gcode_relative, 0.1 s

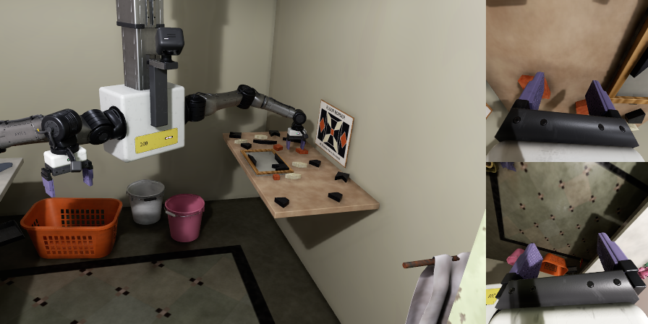R 379 -492 1131, 0 0 -100, 0 -100 0, 94. L 191 851 876, 0 -1 -100, -62 -78 1, 71. Base. Camera 1373 -891 1636, -62 69 -39, 73 69 6

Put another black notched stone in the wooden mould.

T2 G91 G1 X0.3 Y1.0 Z-0.4
